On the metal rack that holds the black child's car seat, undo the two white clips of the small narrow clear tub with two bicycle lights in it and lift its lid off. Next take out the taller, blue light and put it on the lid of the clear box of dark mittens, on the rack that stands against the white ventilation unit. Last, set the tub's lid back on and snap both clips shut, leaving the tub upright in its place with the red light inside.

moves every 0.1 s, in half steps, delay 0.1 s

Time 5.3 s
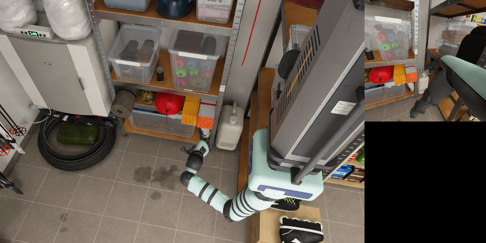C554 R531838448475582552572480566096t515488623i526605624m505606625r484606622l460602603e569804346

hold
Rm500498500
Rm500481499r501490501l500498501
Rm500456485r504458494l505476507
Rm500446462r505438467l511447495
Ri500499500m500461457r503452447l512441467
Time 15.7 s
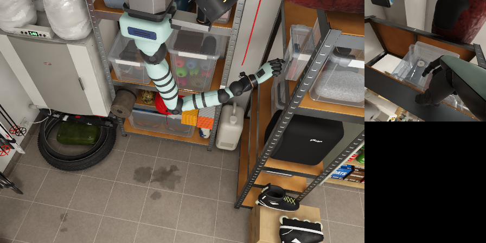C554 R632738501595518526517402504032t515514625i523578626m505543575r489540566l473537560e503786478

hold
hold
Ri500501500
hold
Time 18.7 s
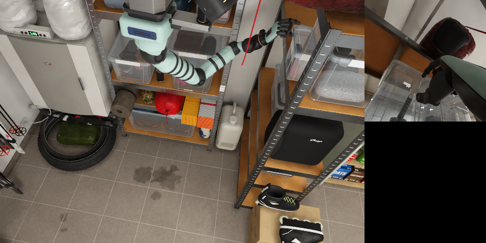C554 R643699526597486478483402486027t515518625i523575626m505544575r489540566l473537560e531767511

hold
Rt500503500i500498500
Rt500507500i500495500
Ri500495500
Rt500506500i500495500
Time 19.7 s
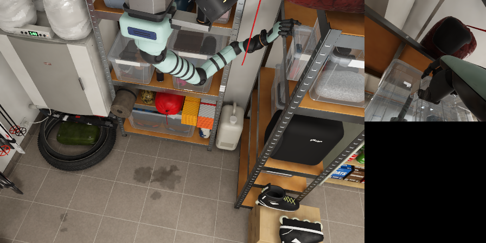C554 R644699526597486478483402486014t514527624i522568625m505544573r489540565l473537558e532766511

Ri499486496m500500497r500500497
R500502500502500501500t503511497m500500497r500500497l500500498
R499502502510500498500m500500497r500500497l500500498
R500502504517500496500m500500497r500501497l500501498
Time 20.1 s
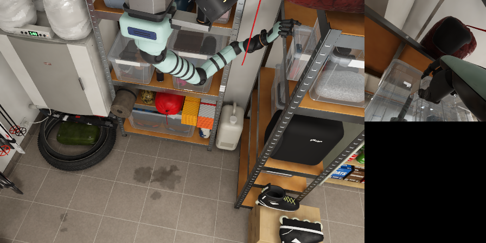C554 R644699526597486478483403486012t514528624i522567625m505544569r489540561l473537555e532766511

R500500504523500497500
R501500507526500496500t504510498m500500497r500501498l500501498
R500500509528500495500
R500500509530500496500t504510498i499487496m500501497r500501498l500501498
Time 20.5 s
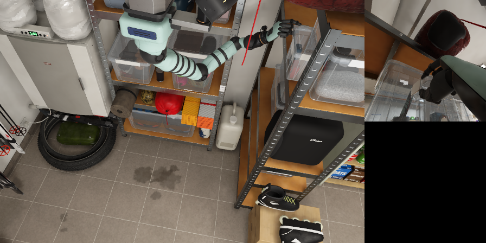C554 R644699527596487476480407471011t512530623i522567625m505544566r488541558l473538553e534762516

R501502507530500496500t502507498i499487496r500501499
R501500507528500495500t499503499i499491497
R500496504519502497500t500498500i500497499m500500501l500500501
R499490502506502501500t500496501i500501500m500499501r500499501l500499501
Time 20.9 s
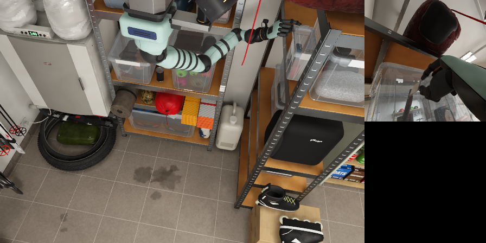C554 R644698528596488474476416451004t515536622i522565625m505545563r488542556l472539551e537753524

R501488507494500504500i500502501m500499501
R503486514486500503500t500497501i500503501
R505486518481500503500t501498500
R507486518479500504500t501497500i500503500
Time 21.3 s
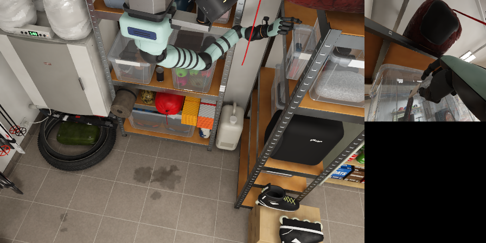C554 R644696530596489473477415453010t514531623i522567625m505544564r488541557l473539552e537752525

R506486516477500503500i500501500
R504486511479500504500t502500500
R504486506484498502500
R502488505488498501500t502503500
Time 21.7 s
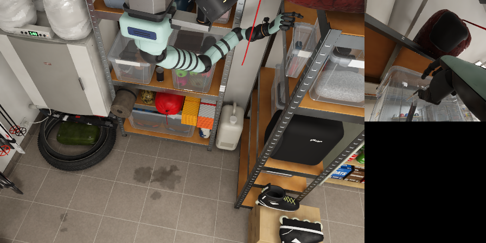C554 R646693533596488475480407469015t514526624i522569625m505544564r488541557l473539552e537755522

Rt502504499
R500496500498500499500
Rt502505499
R503498499t502505499
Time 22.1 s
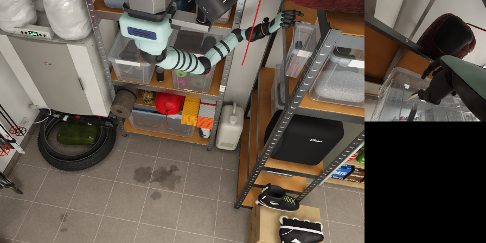C554 R646692534596487476481406473015t515527623i522569625m505544564r488541557l473539552e537756521

hold
hold
R476506509493500501500i500501500
R451514513484500502500t501502500m500500501
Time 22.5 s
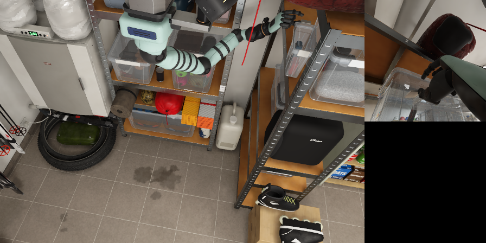C554 R646692534596487476481406473012t516529623i522569625m505544564r488541557l473539552e537756521

R436532496481498494500t500495501i500504500m500500504r500499503l500500502
R440546467481494483500t499490501i500505500m500500506r500499506l500499505
R452566435485490474500t499490501m500500506r500499506
R466574413489488469500t499493501m500500505r500500505l500500504
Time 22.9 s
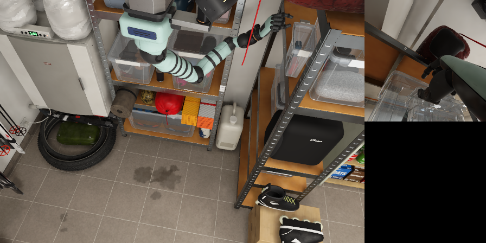C554 R634698533596480480477404485018t516525624i523572625m505543568r489540560l473538554e526769513

R471566396490484472500i500501500m500500504r500500503l500500503
R473550388487482479500
R472528379484480491500t500499500r500500501
R473508377483478504500
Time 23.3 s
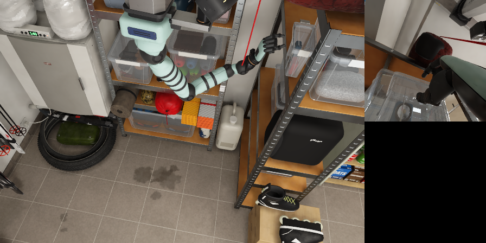C554 R626710512592461493460409490026t515518624i523575626m505543574r489540565l473538559e516781493

R477486387479484517500
R482468407476494529500
R491454446476504535500
R498448480478512541500
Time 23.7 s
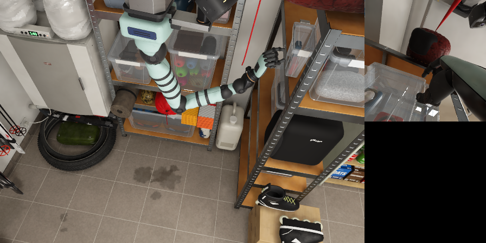C554 R622708488596472509472404500026t515518624i523575626m505543574r489540566l473538559e507785478

R501450494481514538500
R501458498484512532500
R500474500491508520500
R500490500
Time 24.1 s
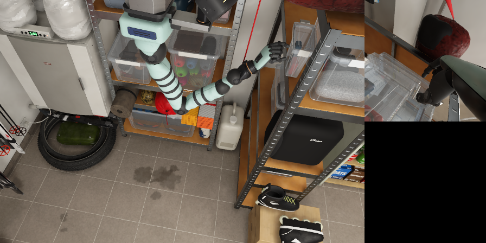C554 R622699485600500502500401516026t515518624i523575626m505543574r489540566l473538559e512784476

hold
R502500501500500500500
hold
R500500500
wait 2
R522498499
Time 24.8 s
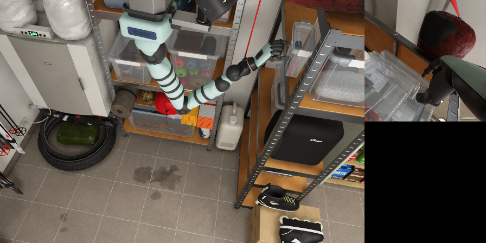C554 R622698485600504501503402517026t515518624i523575626m505543574r489540566l473538559e513783476

R542498499500498500500
R549496497500496500500
R545498498500496500500
R537498501
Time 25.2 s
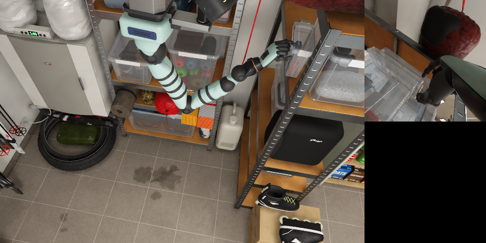C554 R630698485600504502503402517026t515518624i523575626m505543574r489540566l473538559e521780475

R529500499
R524500500
R522502499
R514500502
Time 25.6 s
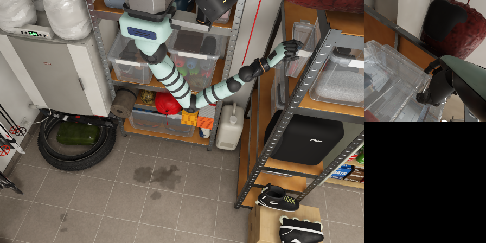C554 R636698485600503503503402517026t515518624i523575626m505543574r489540566l473538559e524778475

hold
R500500500
Rt500502500i500499500
Rt500505500i499495500
Rt500505500
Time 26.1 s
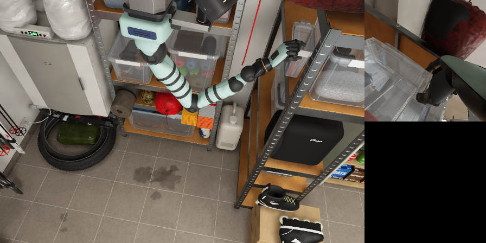C554 R638698485600503503503402517025t515519624i523574626m505543574r489540566l473538559e525778475

Rt500505500i499495500
Rt500499500i500498500
R500500500t501504499i500497499
Rt501508498i500493498m500500497r500500497l500500498
Rt500506499i499495499
